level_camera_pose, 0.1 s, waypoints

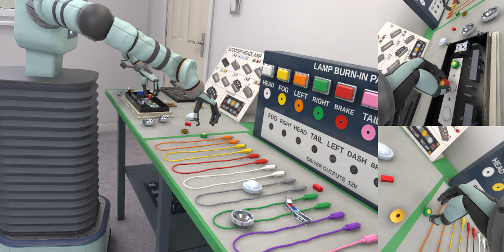R 78 327 1045, 0 100 0, 92 0 39, 39, tips 12 14 105, 18 65 105, 4 65 105. L -145 324 1375, 0 100 0, -95 0 30, 17, tips 12 -23 104, 17 -52 105, 3 -54 105. Base. Camera 381, 2 31 95, 100 -7 0
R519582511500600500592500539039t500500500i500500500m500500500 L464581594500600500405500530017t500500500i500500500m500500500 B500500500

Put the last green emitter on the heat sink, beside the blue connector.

R519582512500600501592500539039t500501500 L463581594500600500405500531002t501487496i500507498m501506498
